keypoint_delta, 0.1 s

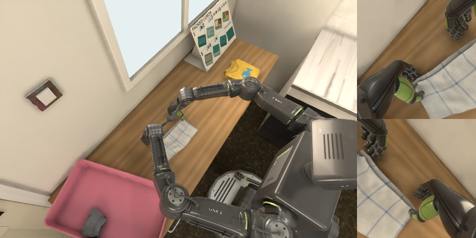R -9 950 544, 27 95 -15, -84 31 45, 38, tips 15 21 125, 21 73 126, 4 73 125, -12 73 122, -28 75 109. L -118 950 394, 24 95 -21, 67 -32 -67, 42, tips 15 -18 124, 21 -75 126, 4 -76 125, -12 -75 121, -28 -78 109. Base. Camera 980, -1 87 49, 100 1 0

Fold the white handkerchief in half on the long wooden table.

R500499501503499497496502501t500500500i501500500m500500500r500500500l501500499 L500499501503499496497502502t500500500i500500500m500500500r500500500l500501501 B500500500
